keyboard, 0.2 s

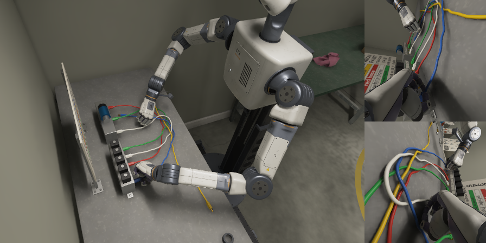R -123 1022 843, -50 86 -6, 13 1 -99, 0, tips 17 40 108, 19 51 108, 7 43 74, -10 40 66, -21 39 60. L -95 991 492, -50 84 -23, 41 0 -91, 0, tips 18 -37 105, 19 -54 107, 7 -45 62, -10 -42 56, -22 -42 50. Base. Camera 1026, 7 76 64, 100 -9 0

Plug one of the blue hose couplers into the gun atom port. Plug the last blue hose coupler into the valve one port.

R> d13 s8 thumb 0 2 -1
